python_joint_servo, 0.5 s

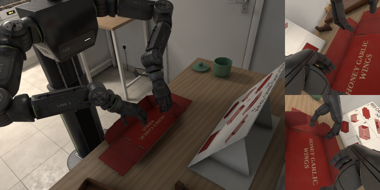R joints 63 47 -82 108 58 -46 16, 505 -87 95, 3 3 -100, 65 76 4, 48, tips 13 9 104, 18 69 106, 3 69 105, -10 70 102, -23 72 92. L joints 78 37 -104 104 44 -46 54, 520 56 76, 1 0 -100, -83 55 -1, 49, tips 12 -9 105, 18 -70 106, 3 -70 105, -10 -70 102, -23 -72 92. Torso joints 798. Base. Camera 956 -490 682, -55 57 -61, 77 63 -10
right.servo_j([1.100, 0.814, -1.429, 1.883, 1.018, -0.803, 0.281])
right.gripper.move(0.048)
right.move_thumb(0.013, 0.009, 0.104)
right.move_index(0.018, 0.069, 0.106)
right.move_middle(0.003, 0.069, 0.105)
right.move_ring(-0.010, 0.070, 0.102)
right.move_little(-0.023, 0.072, 0.092)
left.servo_j([1.367, 0.643, -1.811, 1.822, 0.767, -0.798, 0.943])
left.gripper.move(0.049)
left.move_thumb(0.012, -0.009, 0.105)
left.move_index(0.018, -0.070, 0.106)
left.move_middle(0.003, -0.070, 0.105)
left.move_ring(-0.010, -0.070, 0.102)
left.move_little(-0.023, -0.072, 0.092)
torso.move(0.798)
base.move(0.000, 0.000, 0.000)

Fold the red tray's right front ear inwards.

right.servo_j([0.883, 0.982, -1.327, 2.216, 0.487, -1.018, 0.927])
right.move_thumb(0.012, 0.008, 0.104)
right.move_middle(0.004, 0.069, 0.105)
left.servo_j([1.377, 0.545, -1.965, 1.621, 1.077, -0.479, 0.417])
